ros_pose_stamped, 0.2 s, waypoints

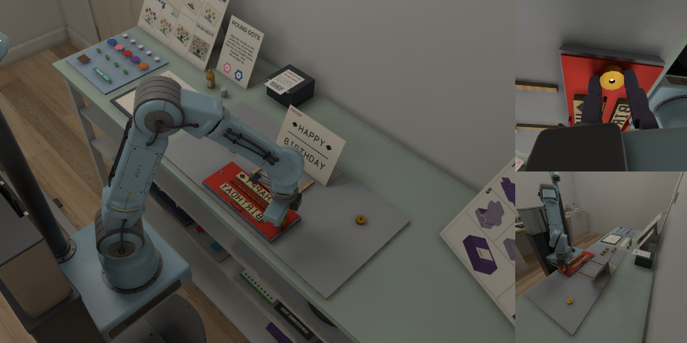R 398 -245 46, 0 -1 -100, -94 -35 0, 24. Camera -190 -774 1087, 46 49 -74, 73 -68 0
pose: {position: {x: 0.3978, y: -0.2450, z: 0.0457}, orientation: {x: 0.822, y: -0.570, z: 0.001, w: 0.004}}
gripper: {position: 0.0239}

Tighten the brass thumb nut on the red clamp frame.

pose: {position: {x: 0.3992, y: -0.2500, z: 0.0457}, orientation: {x: 0.659, y: -0.752, z: 0.005, w: 0.000}}
gripper: {position: 0.0161}
